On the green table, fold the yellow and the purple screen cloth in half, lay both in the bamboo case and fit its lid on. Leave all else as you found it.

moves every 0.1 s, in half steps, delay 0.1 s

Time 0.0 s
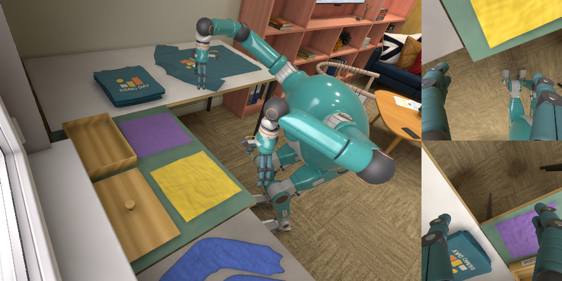C540 R507630526500600500522500403126t500425646i512574647m488574647e553587583 L564645405499600500478500598126t500575645i512426647m488426647e629600370

hold
B502499501
B509495504
B517491508
B526486512
B534482516
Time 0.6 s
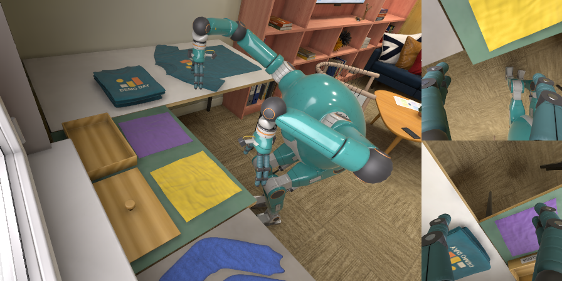C540 R500630524500600500525500403126t500425646i512574647m488574647e544587583 L559645405499600500476499597126t500575645i512426647m488426647e624600371

B541479520
B547476523
B552474525
B555472526
B558471527
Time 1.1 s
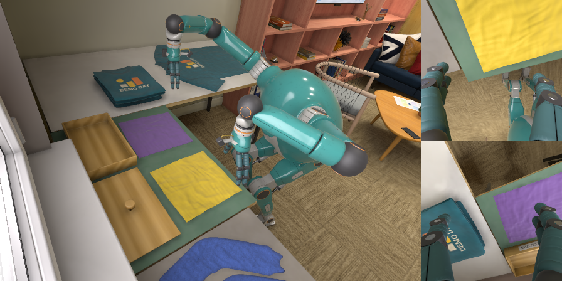C540 R470630517500600500533500406126t500425646i512574647m488574647e508587579 L539645403499600500467500594126t500575645i512426647m488426647e608600375

B560470529
B560470529
B559470528
B556471527
B553473525
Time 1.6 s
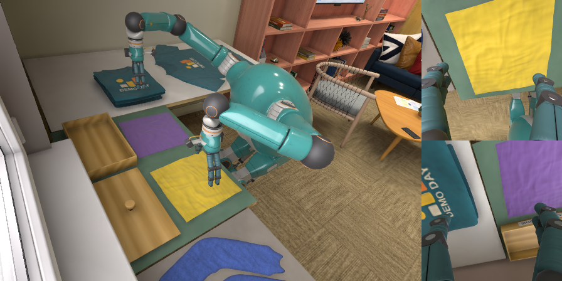C540 R434630504500600500543500410126t500425646i512574647m488574647e466587570 L515645398499600500457500590126t500575645i512426647m488426647e586600378

B548476523
B542479520
B535482517
B528485514
B520489510
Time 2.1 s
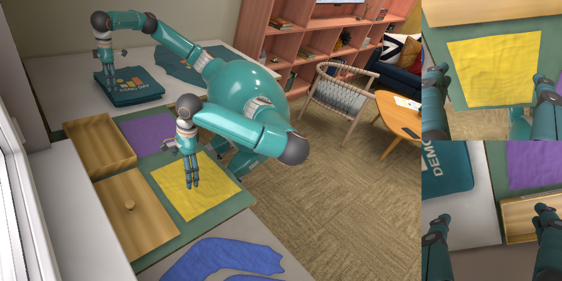C540 R410631493500600500550500413126t500425646i512574647m488574647e438587561 L500645394499600500451500587126t500575645i512426647m488426647e572600379

B512494506
hold
hold
hold
hold
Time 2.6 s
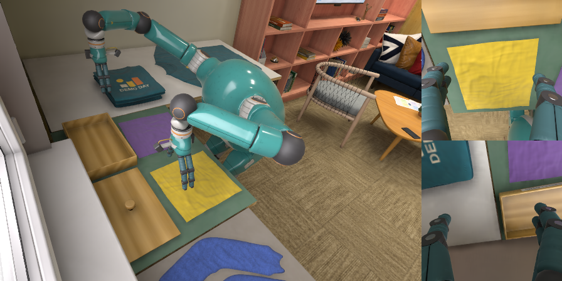C540 R408630491500600500551500414126t500425646i512574647m488574647e434587560 L498645393499600500450500586126t500575645i512426647m488426647e570600379

hold
hold
hold
R512502493500494500500t500506500i500494500m500494500 L503502500500494500500t500494500i500506500m500506500
R524506482500486500500t500512500i500488500m500488500 L507502499500486500500t500488500i500512500m500512500
R540512470500478500500t500511500i500489500m500489500 L514504499500478500500t500489500i500512500m500512500
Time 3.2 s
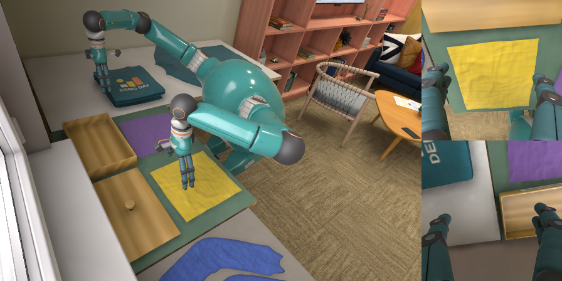C540 R409631490500600500553500415124t500429646i512570647m488570647e434587559 L498645393499600500447500585124t500571646i512430647m488430647e571600379

R554514461500472500500t500509499i500490499m500490499 L517506499500472500500t500490500i500511500m500511500
R563516456500468500500t500507500i500490500m500490500 L518506500500468500500t500493500i500511500m500511500
R566518454500464500500t500506500i500489500m500489500 L520506499500466500500t500494500i500511500m500511500
R566518454500464500500t500506500i500488500m500488500 L520508499500464500500t500495500i500511500m500511500
R567516453500464500500t500507500i500489500m500489500 L520508499500464500500t500494500i500511500m500511500
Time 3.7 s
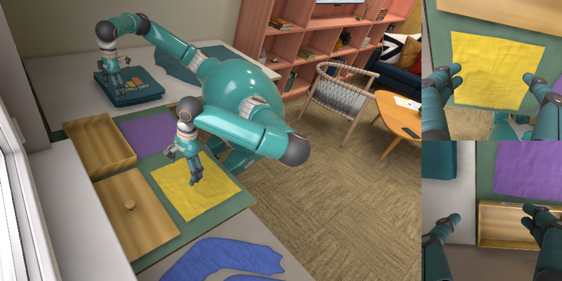C540 R425635479499600500576501435092t500443646i512552647m488552647e434588551 L503647393499600500425499566092t500557646i512448647m488448647e576602379

R567516453499466498500t500507500i500496500m500496500 L521506501500464500500t500493500i500504500m500504500
R566516454499466498500t500508500i500495500m500495500e508496457 L521506501500466500500t500491500i500504500m500504500
R564518455500464500500t500508500i500497500m500497500 L520506499502466499500t500491500i500503500m500503500
R566518454500464500500t500501500i500496500m500496500 L520506499502466499500t500499500i500504500m500504500
R566518454500466500500t500512499i500487499m500487499 L522506498500464500500t500488499i500513499m500513499
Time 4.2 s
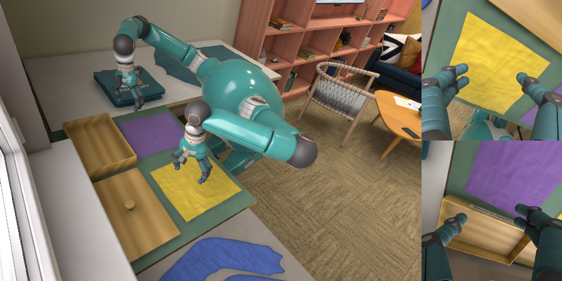C540 R443640466499600500593501464072t500454646i512543647m488543647e436588539 L509649393499600500407499537072t500546646i512457647m488457647e582603380

R566516454500466500500t500503500i500499500m500499500 L520506499500464500500t500498500i500501500m500501500
R566516454499464498500t500504500i500499500m500499500 L520508499499466498500i500499500m500499500
R564518452499464498500t500498500i500506500m500506500 L520508499499466498500t500502500i500494500m500494500
R564518452500466500500t500498500 L520506499500464500500i500497500m500497500
R566516454500466500500 L521506501500464500500
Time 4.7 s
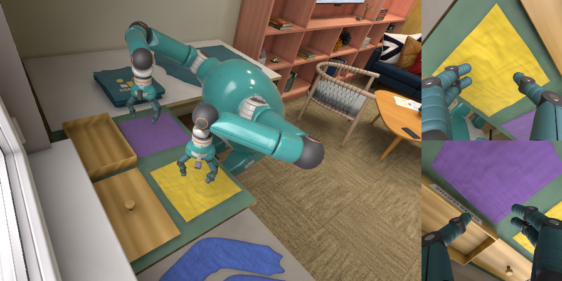C540 R462645453500600500600500497065t500458646i512540647m488540647e441590523 L515651392500600500400500503067t500543646i512459647m488459647e588604381

R566516454500466500500 L521506501500466500500
R566518454500464500500 L520506499500466500500
R566518454499464498500 L520506499502466499500
R566516454499466498500 L520508499502466499500
R566516454500466500500 L520508499500464500500
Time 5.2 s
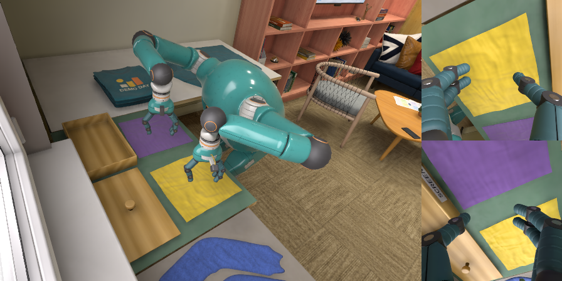C540 R480649440500600500595500530068t500457646i512542646m488542646e450593507 L520652392500600500405500470067t500543646i512458647m488458647e594606383

R566516454498464501500 L520506499500464500500
R563516456498466501500 L520506499500468500500
R556516461500470500500 L518506500500470500500e518510506
R543512470499478498500 L513504500500476500500
R528508480499486498500 L507502499500486500500
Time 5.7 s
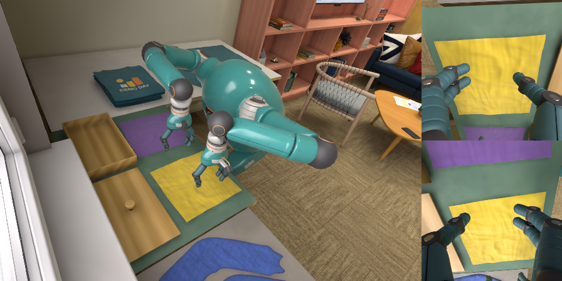C540 R497654429500600501581500558068t500457646i512542646m488542646e463597494 L526654392500600500419500442067t500543646i512458647m488458647e599607385

R512504490 L503502500500494500500
R503500497500498500500
R500498500
hold
R500502500 L500502500
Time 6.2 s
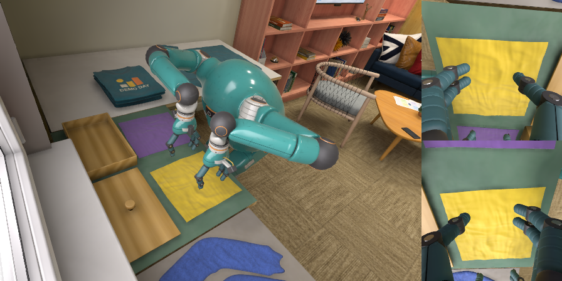C540 R499654427500600500579500562068t500457646i512542646m488542646e464598492 L526654392500600500421500438067t500543646i512458647m488458647e600607386

R502516499 L503514497
R505534496500502500500 L503532495
R508550491 L505548493500502497500
R508560491500502500500 L506558492
R506554495 L505552493502502499500
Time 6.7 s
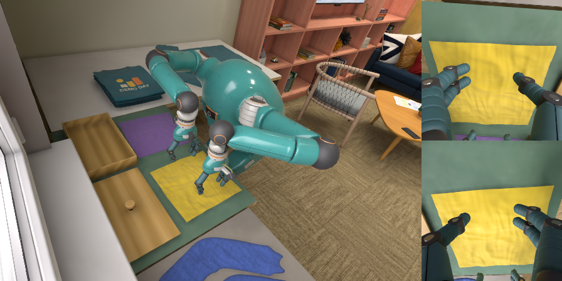C540 R501665425500600500579500561068t500457646i512542646m488542646e465603490 L527664390501600500421501439067t500543646i512458647m488458647e601608386

R503540497 L503540497
R502532499 L502532499
R500528500 L500526500
R500520500 L500518500
R500510500 L500510500
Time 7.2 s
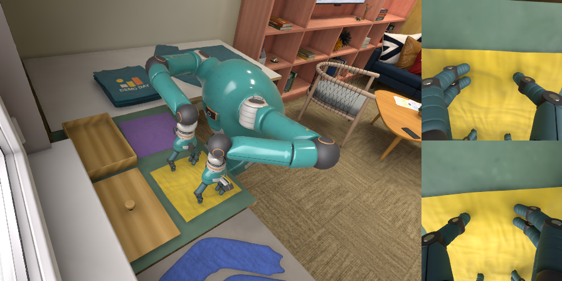C540 R501673425500600500579500561068t500457646i512542646m488542646e464608489 L528673390501600501420501440067t500542646i512458647m488458647e601607386

R500508500 L500508500t500501500
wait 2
R500508500500502500500t500508500i500492501m500492501 L500506500t500492500i500508500m500508500
R500506500t500512500i500488501m500488501 Lt500488500i500512500m500512500
R499506498500500500500i500488500m500488500 Li500512500m500512500
Rt500512500i500500499m500488500 Lt500501500i500512500m500512500
